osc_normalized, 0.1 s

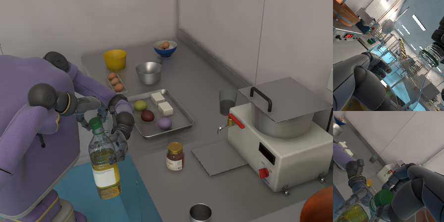R 457 -45 370, 11 22 -97, 44 86 25, 28, tips 17 14 106, 26 58 107, 7 58 107. L 466 -42 247, -32 -95 0, -95 32 0, 78, tips 17 13 103, 26 -81 108, 7 -81 108. Camera 1016 -771 978, -35 76 -55, 92 39 -4

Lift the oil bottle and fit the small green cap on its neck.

[0.003, 0.016, 0.000, -0.029, 0.010, -0.001, 0.69, 0.000, 0.000, 0.000, 0.000, 0.000, 0.000, 0.000, 0.000, 0.000, 0.000, 0.000, 0.000, 0.000, 0.000, 0.000, -0.52, 0.000, 0.000, 0.000, 0.000, 0.000, 0.000, 0.000, 0.000, 0.000]
